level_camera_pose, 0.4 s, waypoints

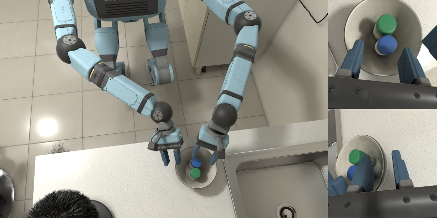R 52 867 172, 24 54 -81, -93 36 -3, 31. L 162 860 185, -28 77 -58, -94 -9 34, 57. Camera 965, 2 92 39, 100 -3 0
R513717293524554419407536497031 L540715296472577442406491534057

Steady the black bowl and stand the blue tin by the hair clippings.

R516724286523553419407536497031 L540715296471577442407491534057
